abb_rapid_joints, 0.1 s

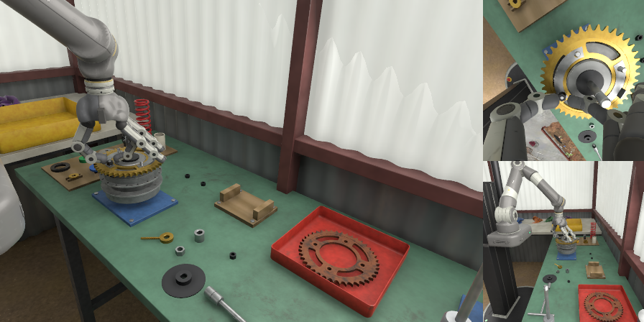R joints -96 38 -80 136 36 59 -14, 379 161 882, 0 0 -100, 92 -38 0, 12, tips 0 -19 158, 30 124 157, 0 17 160, -30 122 159. Torso joints 705. Base. Camera 140 -581 1243, 61 66 -44, 75 -66 5
MoveAbsJ [-96.2,37.8,-80.2,136.1,35.9,58.6,-13.8], vmax, fine, tool0;
g_MoveTo 12.4;
Set_thumb [0.0,-19.1,157.8];
Set_index [30.3,124.2,157.2];
Set_middle [0.0,16.6,160.3];
Set_ring [-30.3,121.9,159.5];
Set_torso [704.7];
Set_base [0.0,0.0,0.0];

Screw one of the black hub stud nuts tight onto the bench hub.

MoveAbsJ [-96.3,38.0,-80.3,136.0,36.0,58.8,-13.5], vmax, fine, tool0;
g_MoveTo 7.2;
Set_thumb [0.0,-15.1,157.7];
Set_index [30.3,123.8,157.5];
Set_middle [0.0,12.6,160.3];
Set_ring [-30.3,125.6,155.8];
Set_base [-0.1,0.0,0.0];
